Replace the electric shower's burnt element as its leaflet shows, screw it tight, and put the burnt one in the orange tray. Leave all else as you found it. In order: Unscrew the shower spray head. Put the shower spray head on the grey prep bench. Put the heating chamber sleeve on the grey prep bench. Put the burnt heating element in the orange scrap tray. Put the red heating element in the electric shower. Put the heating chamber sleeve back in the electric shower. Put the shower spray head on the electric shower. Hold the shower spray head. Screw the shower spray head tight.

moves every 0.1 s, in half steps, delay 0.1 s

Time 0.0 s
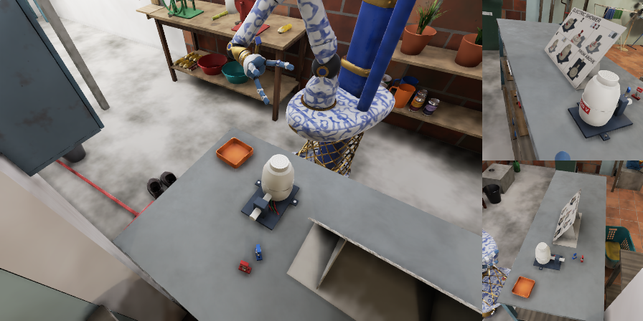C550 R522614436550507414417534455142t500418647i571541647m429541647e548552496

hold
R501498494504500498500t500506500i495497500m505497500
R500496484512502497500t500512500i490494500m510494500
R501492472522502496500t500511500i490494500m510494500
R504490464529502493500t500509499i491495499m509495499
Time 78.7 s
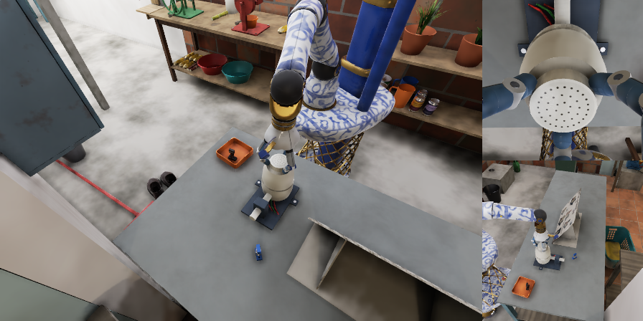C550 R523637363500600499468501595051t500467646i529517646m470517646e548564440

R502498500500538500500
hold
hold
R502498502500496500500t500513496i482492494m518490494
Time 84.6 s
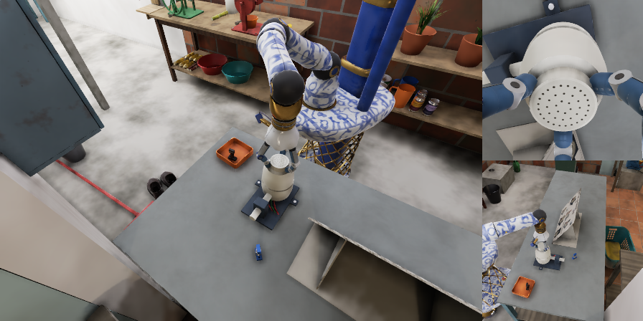C550 R523637363500600499599500515051t500467646i530517646m472517646e524580445

R502498502500606500500
R502498502500606500500e516482498
R502498502500606500500
R502498502500606500500
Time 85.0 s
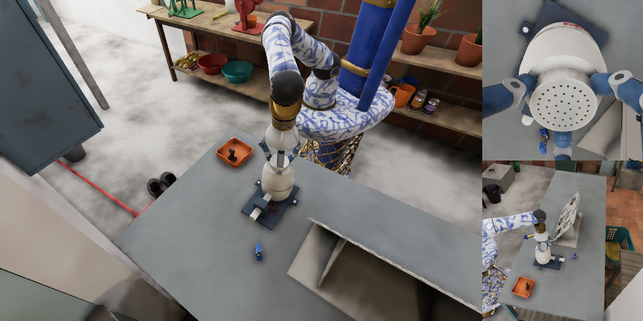C550 R522637364500600499572499431050t500467646i529517646m472517646e528575445

R502498500500606500500
R502498500500606500500e520484496
R502498500500604500500
R502498500500606500500
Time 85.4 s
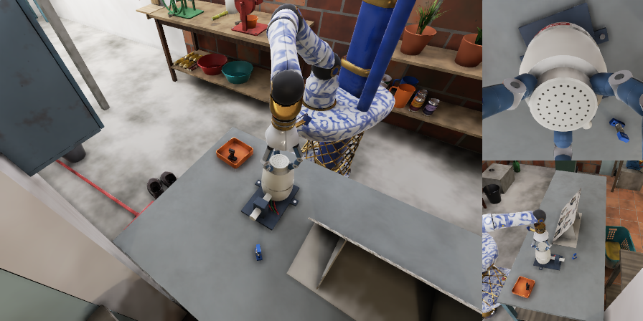C550 R522637364499600499499499400050t500467646i530517646m472517646e532571445

R502498500500606500500
R502498500500606500500e519488496
R502498500500606500500t500532485i462476477m537477476
R502498500500606500500
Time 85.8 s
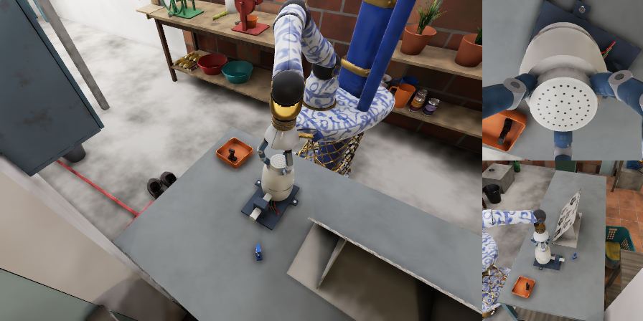C550 R523637364499600499427499432050t500467646i530517646m472517646e537568444

R502498500500606500500
R500498500500608500500
R500498498500606500500e517494496
R500498498500606500500
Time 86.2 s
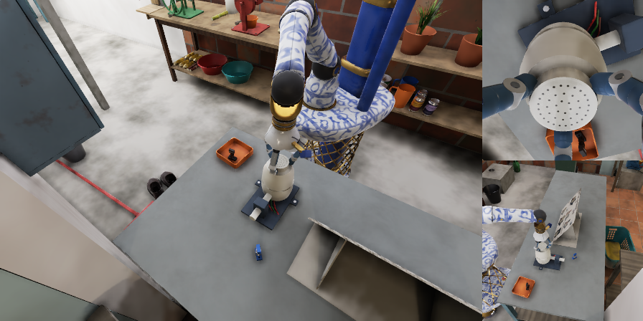C550 R523637364500600500400500507050t500467646i530517646m472517646e542565442

R500498500500604500500
R500498500500592500500
R500498500500576500500
R500498498500562500500
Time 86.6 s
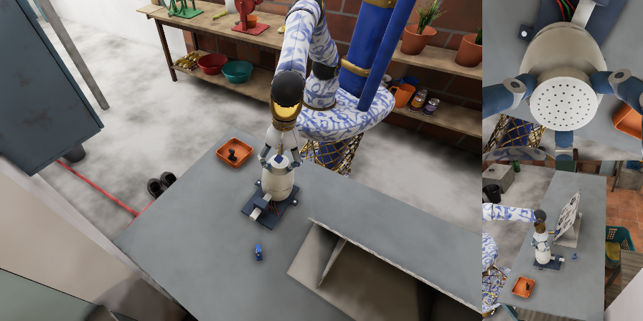C550 R523638364500600500433500574050t500467646i531516646m473518646e546564441

R498498498500550500500i459480477m533474477
R496498498500540500500m531473477
R496498498500530500500t500531486i458483477m529473478e498502500
R496498498500518500500
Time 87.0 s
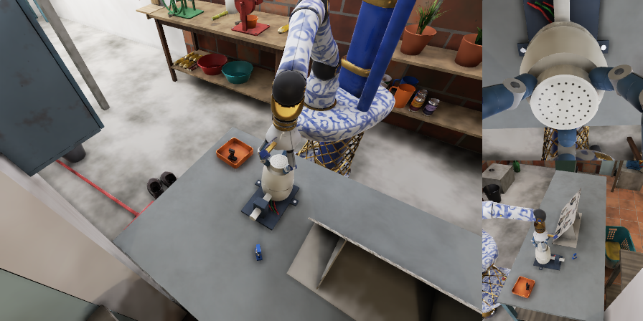C550 R524638364499600500462500593051t500467646i533514646m476519646e549563440

Ri456486477m526470479
Ri455487478m525469480
R494498499498506498500t501530487i455488478m524468480
hold
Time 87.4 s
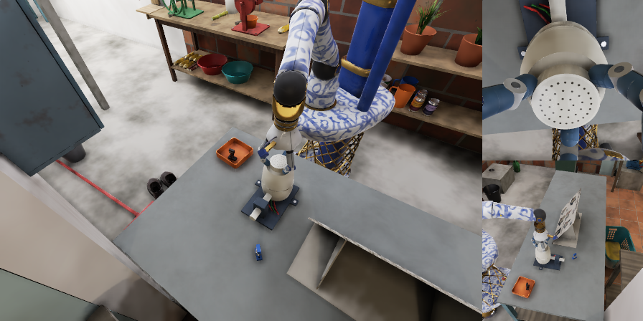C550 R524638364499600500470500595051t500468646i535513646m478521646e549563440

Rt501529487i455490478m523467480
Rt501523491i463488484m521474485
Rt500508498i487497497m507492497
Rt500499500i500500501m500501500
Rt500499500i501501500m499500500
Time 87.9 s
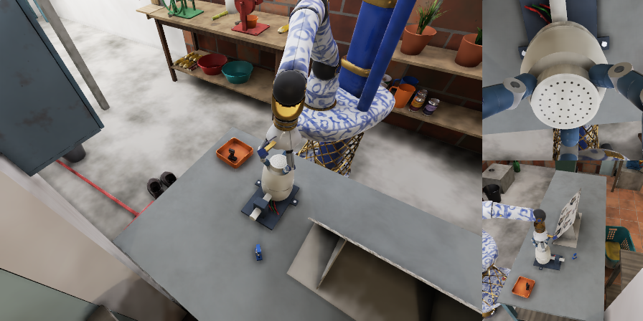C550 R524638364499600499471501596053t500467646i536513646m477522646e549563440

Rt500499500i502501500m499500500
R496500500t500499500i502501500m499499500
Rt500495500i504504500m494501500
Rt500493500i502505500m490501500
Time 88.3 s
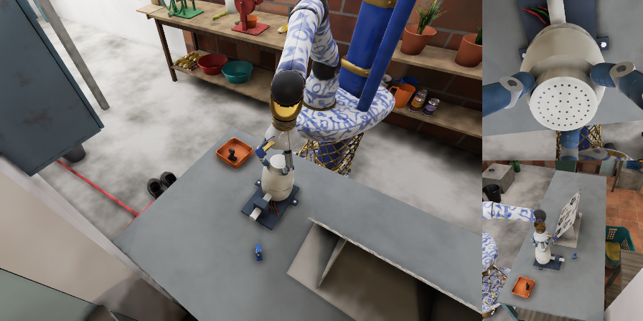C550 R523637363500600499473501596058t500464646i538514647m474524646e548563440

Ri499505500m490500500
Rt500498500i498504500m494498500
R500496500m498497500
R500480500i499501500
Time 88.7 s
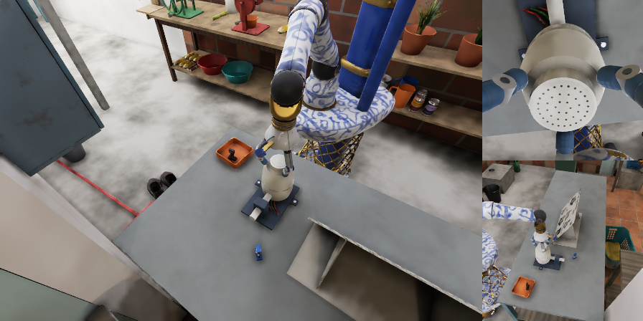C550 R523637363500600499473501596069t500458646i538520647m464523646e548563440

R502462502498498502500i499501500
R505458511489494509500
R510460519480492514500
R514462525476490516500
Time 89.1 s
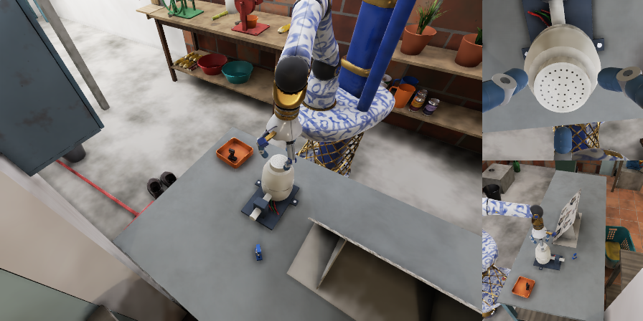C550 R524630365495600493470505595068t500458646i537521647m464521647e551560444

R515466530474488518500
R517470534474488518500
R519472536476488518500
R519476536476488518500
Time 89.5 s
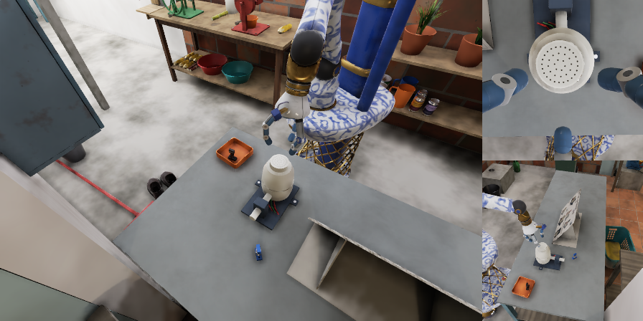C550 R527623371483595473460518590068t500458646i537521647m464521647e563549460

R520478538474488518500
R520478540476488518500
R518480538476488518500
R518484538476488516500
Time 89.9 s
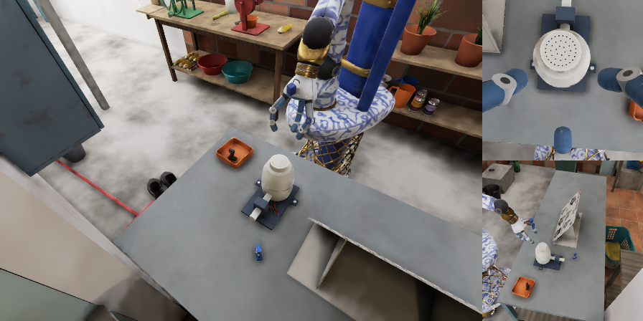C550 R531618378475586456450527582068t500458646i537521647m464521647e581544476

R519488536478490516500
R513492527483492512500
R506496519489494507500
R503500510
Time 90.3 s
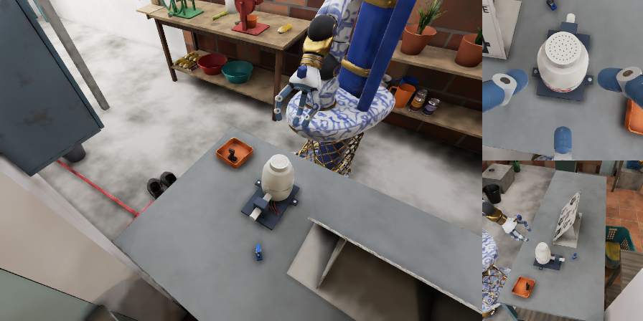C550 R534615385469573440440534572068t500458646i537521647m464521647e595545487

hold
hold
hold
hold
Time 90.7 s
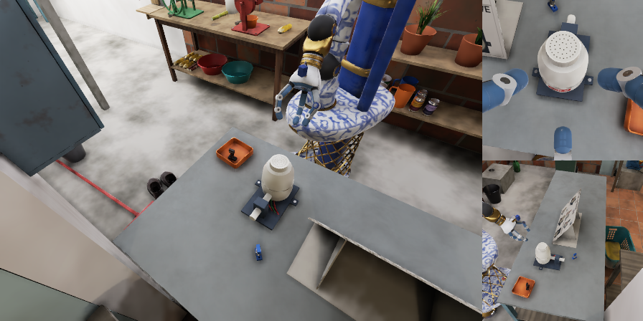C550 R535615386469573439439534572068t500458646i537521647m464521647e596545489

hold
hold
hold
hold
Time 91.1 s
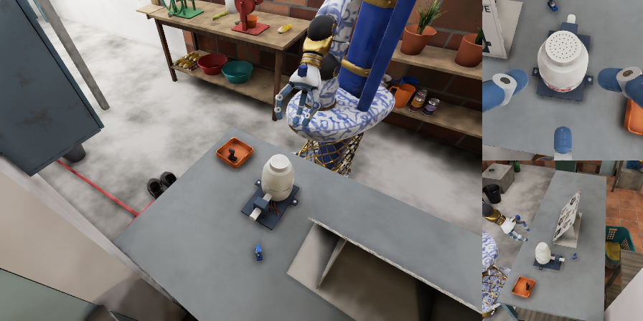C550 R535615386469573439439534572068t500458646i537521647m464521647e596545489

hold
hold
hold
hold
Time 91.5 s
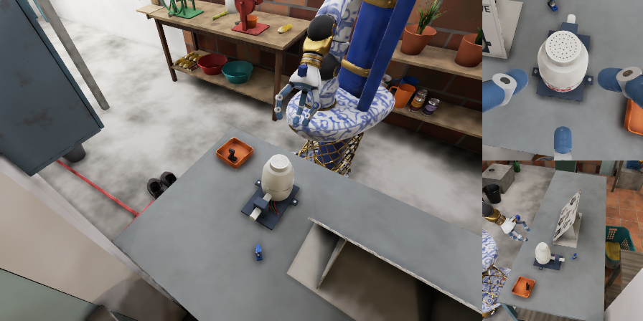C550 R535615386469573439439534572068t500458646i537521647m464521647e596545489

done
